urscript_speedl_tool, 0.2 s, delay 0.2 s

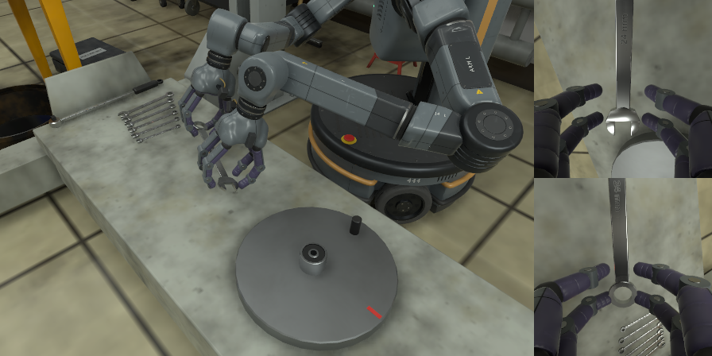R -177 610 883, -31 93 -18, -87 -35 -34, 31, tips 22 -26 175, 22 24 174, -22 23 173, -22 -24 174. L -100 617 696, -35 94 -8, 87 35 35, 56, tips 22 38 176, 22 -38 176, -22 -38 176, -22 38 176. Camera 726, 0 67 75, 100 0 0

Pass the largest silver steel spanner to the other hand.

speedl(in_tool([0.000, 0.000, 0.000, 0.00, 0.00, 0.00]), a=5) # right
rq_move(229) # right
set_thumb([0.000, 0.000, 0.000]) # right
set_index([0.000, 0.000, 0.000]) # right
set_middle([0.000, 0.000, 0.000]) # right
set_ring([0.000, 0.000, 0.000]) # right
speedl(in_tool([0.000, 0.000, 0.003, 0.00, -0.01, -0.02]), a=5) # left
rq_move(164) # left
set_thumb([0.000, -0.015, 0.000]) # left
set_index([0.000, 0.008, 0.000]) # left
set_middle([0.000, 0.012, -0.003]) # left
set_ring([0.000, -0.013, 0.000]) # left
